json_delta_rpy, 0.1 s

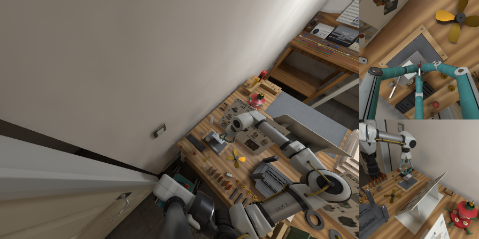R 514 -92 157, 1 1 -100, -100 -10 -1, 7, tips 0 -8 199, 9 5 198, -9 5 198. Base. Camera 85 28 1024, 39 26 -88, 54 -84 -1

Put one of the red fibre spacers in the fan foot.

{"arm": {"position": {"x": 0.0, "y": -0.8, "z": -2.2}, "grip": 0.00}}
